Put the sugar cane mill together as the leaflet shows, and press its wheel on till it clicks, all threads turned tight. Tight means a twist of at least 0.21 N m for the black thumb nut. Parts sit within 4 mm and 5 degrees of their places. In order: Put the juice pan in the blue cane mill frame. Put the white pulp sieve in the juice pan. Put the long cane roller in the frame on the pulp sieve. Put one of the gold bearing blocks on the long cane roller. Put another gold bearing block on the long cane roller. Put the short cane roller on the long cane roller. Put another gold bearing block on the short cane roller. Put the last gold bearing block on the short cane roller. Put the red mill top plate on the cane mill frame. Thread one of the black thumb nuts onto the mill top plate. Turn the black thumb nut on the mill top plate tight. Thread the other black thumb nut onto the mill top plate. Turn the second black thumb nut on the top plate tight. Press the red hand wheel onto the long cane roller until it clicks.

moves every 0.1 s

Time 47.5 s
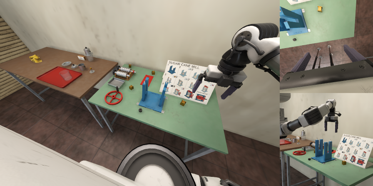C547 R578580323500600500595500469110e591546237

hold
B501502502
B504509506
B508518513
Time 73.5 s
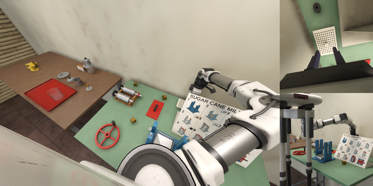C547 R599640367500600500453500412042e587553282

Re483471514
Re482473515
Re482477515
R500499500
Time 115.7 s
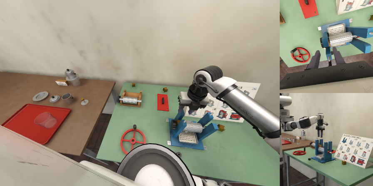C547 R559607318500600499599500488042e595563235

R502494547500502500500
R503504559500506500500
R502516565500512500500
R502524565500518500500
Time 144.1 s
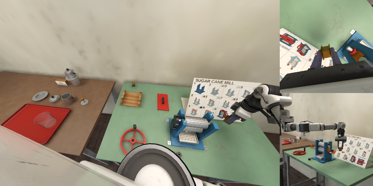C547 R630625316500600500422500438029e595569232

R470441494500530501500
R468444494500530501500
R465450493500530500500
R458464492500529500500
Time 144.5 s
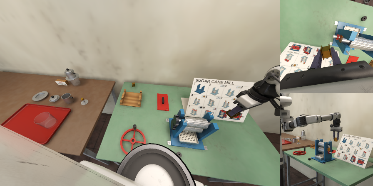C547 R619605313500600500405500470029e592557227

R452479490500528501500
R455495491500523501500
R463505493500518501500
R477513496500511501500
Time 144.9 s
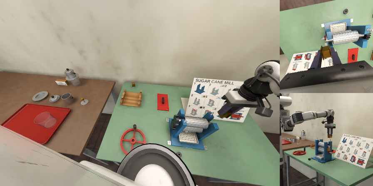C547 R602598310500600500400500504029e589551220

R489517498
R497513499500502500500
R499505500
hold
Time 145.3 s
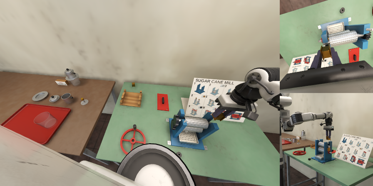C547 R597603309500600500401500512029e589552219

hold
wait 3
R499506500
R499512500
R499515499500499501500
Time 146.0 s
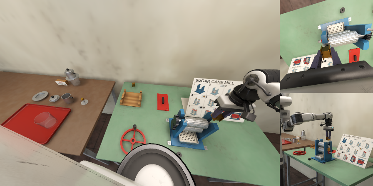C547 R597605309500600500401500512029e589553219

R500513500
R500513500500500500500
R500514500
R500516500
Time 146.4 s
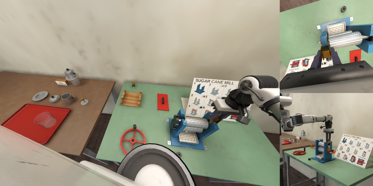C547 R597612309500600500401500512029e590556219

R500517500e503511500
R500515500e503511500
R500511500
R499506499
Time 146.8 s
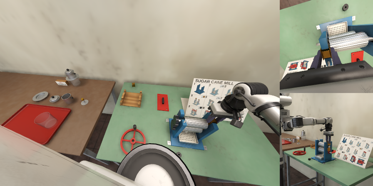C547 R597619309499600500401499512029e591561218

R499502500
R500500500
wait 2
R500501500500500500513
hold
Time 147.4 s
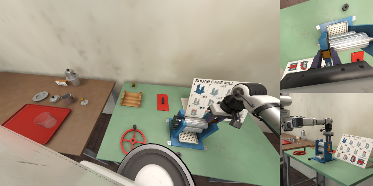C547 R597619309499600500401499512029e591561218

hold
hold
R500500500
hold
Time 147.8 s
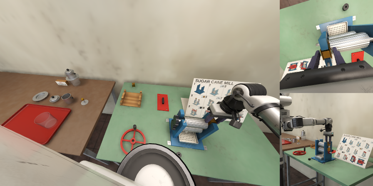C547 R597619309499600500401499512042e591561218

hold
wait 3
R500488500
R500475500
R500461500
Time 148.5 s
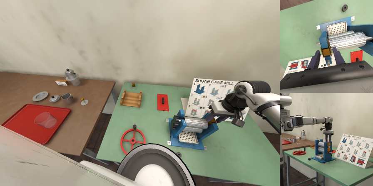C547 R597615309500600500401500512042e590559218

R500455500
R500460500
R500471500
R500485500
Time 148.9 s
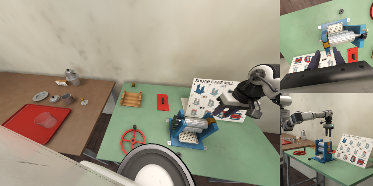C547 R597599309499600500401499512042e589552219

hold
hold
hold
B502498505
B506494518
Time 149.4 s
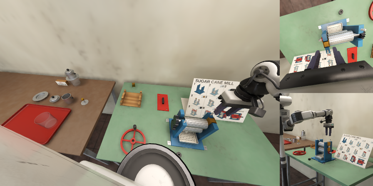C547 R597598309499600500401500512042e589551219

B512488536
B518483551
B520481558
B519482554
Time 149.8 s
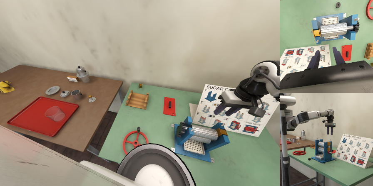C547 R597598309499600500401499512042e588551219

B514486542
B508493523
hold
hold
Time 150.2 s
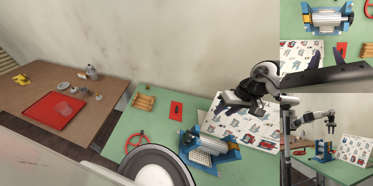C547 R597598309499600499401499512042e588551219

hold
hold
hold
hold
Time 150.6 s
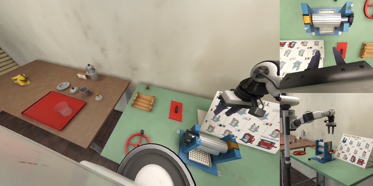C547 R597598309499600500401499512042e588551219

R495503508500494500516
R489507517500486500500
R481512528500477500500
R476515535500471500500
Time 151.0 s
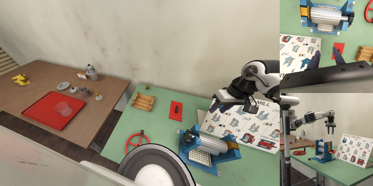C547 R593600315499600500400499495046e591553225

R472517541500467500500
R470518544500465500500
R469518546500463500500
R469518546500463500500
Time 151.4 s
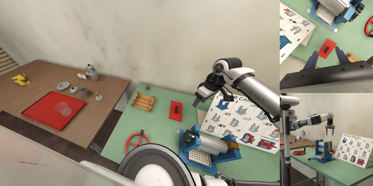C547 R581607332500600499414499448058e595557243

R470518545501463500500
R470519545501464500500
R469519545501464500500
R469518545500463500500
